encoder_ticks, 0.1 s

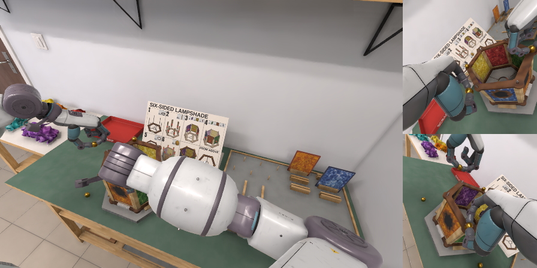R joints 48 44 -70 133 21 -77 57, 475 -24 191, 5 3 -100, 92 40 6, 5, tips 25 37 133, 34 69 135, 9 56 79. L joints 38 50 -38 116 59 -65 0, 592 164 230, 3 -3 -100, -69 72 -5, 4, tips 25 -40 133, 27 -73 135, 9 -56 78. Torso joints 567. Base. Camera 105 -287 723, 78 7 -62, 12 -99 5
2597,2550,1253,3560,2287,1176,2695,5,25,37,133,34,69,135,9,56,79,2485,2612,1611,3373,2723,1311,2048,4,25,-40,133,27,-73,135,9,-56,78,567,0,0,2048

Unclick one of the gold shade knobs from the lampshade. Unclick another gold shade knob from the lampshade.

2596,2549,1252,3559,2283,1176,2695,0,26,51,127,30,55,127,9,56,79,2439,2675,1639,3380,2770,1355,2008,0,27,-53,127,29,-60,128,9,-56,78,567,0,0,2048
